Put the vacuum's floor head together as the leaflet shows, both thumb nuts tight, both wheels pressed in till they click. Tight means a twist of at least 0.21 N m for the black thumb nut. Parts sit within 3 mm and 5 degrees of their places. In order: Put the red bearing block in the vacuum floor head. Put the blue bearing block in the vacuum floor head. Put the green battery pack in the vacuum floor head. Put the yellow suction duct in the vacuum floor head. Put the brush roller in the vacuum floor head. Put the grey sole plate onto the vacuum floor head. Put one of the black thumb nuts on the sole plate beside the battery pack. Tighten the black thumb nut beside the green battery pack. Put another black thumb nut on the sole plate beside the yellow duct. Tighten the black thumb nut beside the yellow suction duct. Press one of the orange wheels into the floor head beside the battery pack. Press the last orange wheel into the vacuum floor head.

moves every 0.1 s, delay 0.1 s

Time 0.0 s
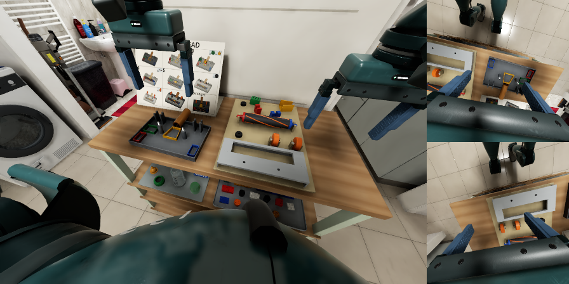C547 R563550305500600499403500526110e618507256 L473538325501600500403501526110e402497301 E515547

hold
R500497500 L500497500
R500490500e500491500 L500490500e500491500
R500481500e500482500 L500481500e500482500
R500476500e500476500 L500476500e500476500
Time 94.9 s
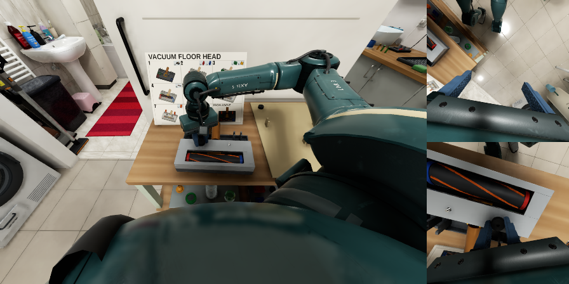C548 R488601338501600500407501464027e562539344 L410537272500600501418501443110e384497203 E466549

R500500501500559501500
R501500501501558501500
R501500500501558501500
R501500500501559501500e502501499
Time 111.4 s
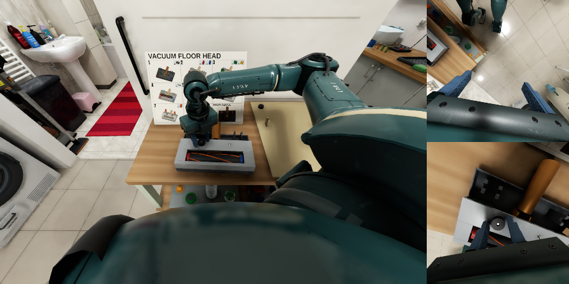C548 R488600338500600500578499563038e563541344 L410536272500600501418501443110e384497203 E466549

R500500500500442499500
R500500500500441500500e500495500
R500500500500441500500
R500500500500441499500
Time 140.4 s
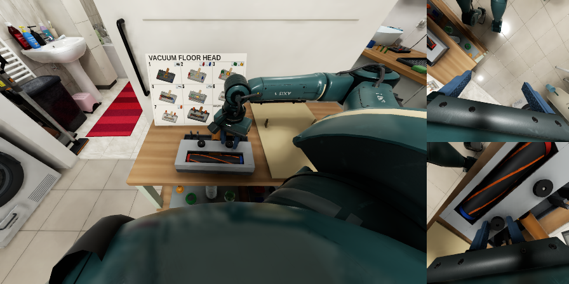C548 R514602337500600500409500541037e589543332 L410538272500600501418501443110e383497203 E466549

R500500500500442499500e500497501
R500500500500442499500
R500500500500441500500
R500500500500442500500
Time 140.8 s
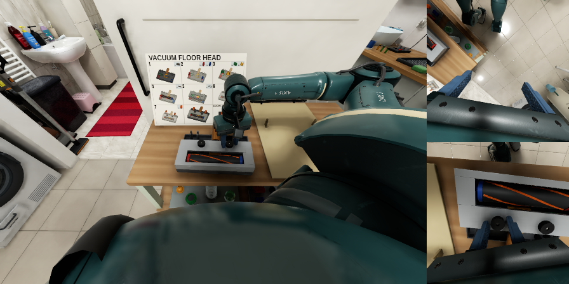C548 R514602337501600500408501461037e589542332 L410538272500600501418501443110e383497203 E466549

R500500500500451500500
R500500500500462499481
R500500500500478499500
R500500500500492500500
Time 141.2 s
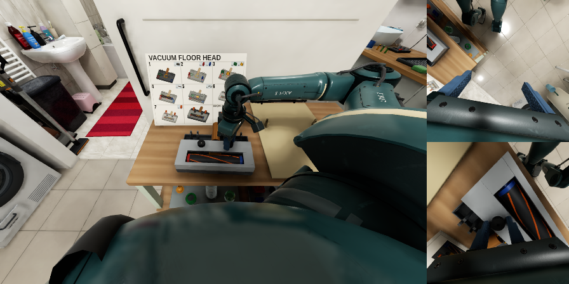C548 R514602337500600500455500411031e589542332 L410538272500600501418501443110e383497203 E466549

hold
hold
hold
R500500500500514500500
R500500500500530500500
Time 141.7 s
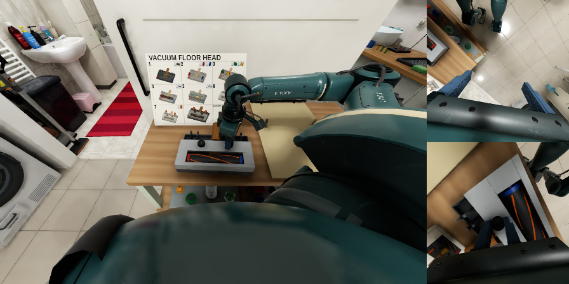C548 R514602337500600500462500408027e589542332 L410538272500600501418501443110e383497203 E466549

R500500500500544500500e499497501
R500500500500552501500
R500500500500557501500
R500500500500559501500
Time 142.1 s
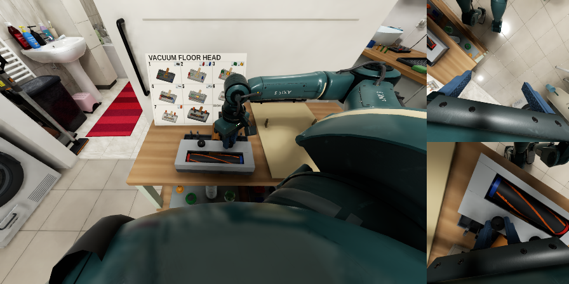C548 R514602337500600500419500442027e589542332 L410538272500600501418501443110e383497203 E466549

R500500500500559501500
R500500500500558501500
R500500500500558501500
R500500500500558501500e502499499
